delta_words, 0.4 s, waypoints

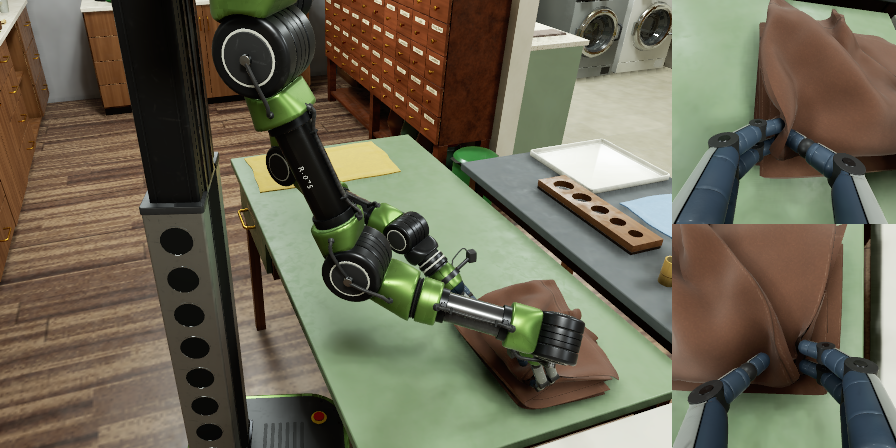R 385 833 813, 26 93 27, 41 14 -90, 31, tips 0 -24 146, 12 24 147, -12 23 146. L 305 826 997, 60 79 13, 27 -4 -96, 0, tips 0 7 142, 12 -8 145, -12 -9 145. Base. Camera 1687, 0 52 85, 100 0 0

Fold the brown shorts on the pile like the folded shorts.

R left 2 down 3 away 5 tipaway 0 close 31t500524491i500481494m500482494 L right 1t500487494i500512495m500513495 B500500500
